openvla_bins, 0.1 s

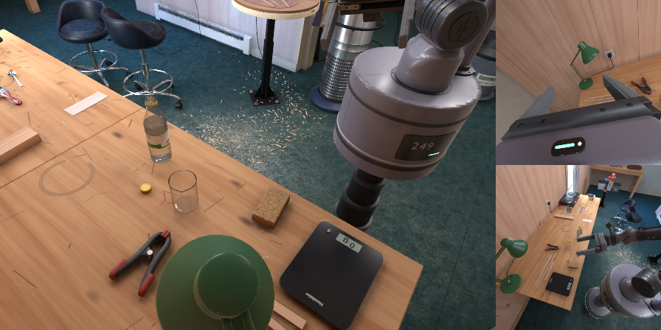R 188 -207 541, -31 85 -43, -90 -12 42, 110. Camera 707, 5 -71 -70

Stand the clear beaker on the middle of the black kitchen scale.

128 128 128 128 128 128 255
